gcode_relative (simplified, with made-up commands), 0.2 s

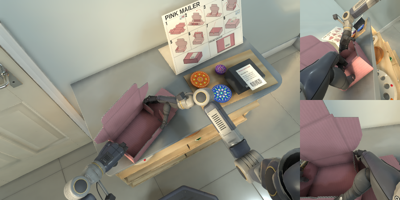R 511 -54 44, -20 79 -58, 98 16 -12, 96, tips 24 -25 115, 23 127 112, 3 131 115, -12 122 112, -28 116 93. L 433 121 40, 28 -32 -91, -30 86 -40, 1, tips 17 -37 122, 16 -56 123, 6 -50 68, -10 -43 56, -22 -41 51. Base. Camera 166 83 915, 43 -17 -89, -46 -88 -6

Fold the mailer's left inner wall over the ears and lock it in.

T1 G91 G1 X0.0 Y-0.6 Z0.1 A0.1 B0.0 C0.2 S96.0
T2 G91 G1 X-0.3 Y-0.5 Z0.9 A-4.5 B-2.1 C-0.8 S0.0
T2 M100 (thumb) -0.8 0.9 0.8
T2 M100 (index) 0.0 2.0 -1.0
T2 M100 (middle) -0.2 -0.2 -1.9
